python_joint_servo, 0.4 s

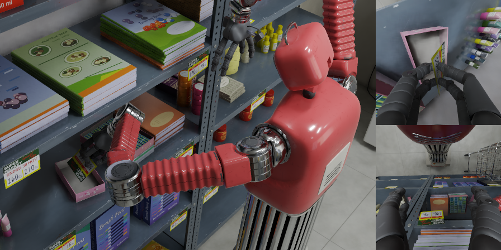R joints 163 13 -114 101 -23 84 157, 291 1 1357, 0 0 -100, 0 100 0, 126, tips 18 -74 147, 18 74 147, -18 74 147, -18 -74 147. L joints 75 53 -84 106 42 -92 -62, 572 372 984, 41 45 -80, 31 76 58, 0, tips 18 4 144, 18 -6 146, -18 -4 146, -18 5 145. Torso joints 506. Camera -472 1240 2294, 45 -62 -64, -76 -64 8
right.servo_j([2.836, 0.235, -1.988, 1.764, -0.399, 1.461, 2.747])
right.gripper.move(0.126)
right.move_thumb(0.018, -0.074, 0.147)
right.move_index(0.018, 0.074, 0.147)
right.move_middle(-0.018, 0.074, 0.147)
right.move_ring(-0.018, -0.074, 0.147)
left.servo_j([1.302, 0.926, -1.473, 1.847, 0.726, -1.611, -1.089])
left.gripper.move(0.000)
left.move_thumb(0.018, 0.004, 0.144)
left.move_index(0.018, -0.006, 0.146)
left.move_middle(-0.018, -0.004, 0.146)
left.move_ring(-0.018, 0.005, 0.145)
torso.move(0.506)

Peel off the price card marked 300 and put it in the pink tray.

left.servo_j([1.263, 0.947, -1.456, 1.769, 0.773, -1.491, -1.141])
left.move_thumb(0.018, -0.023, 0.126)
left.move_index(0.018, 0.038, 0.108)
left.move_middle(-0.018, 0.038, 0.107)
left.move_ring(-0.018, -0.037, 0.111)
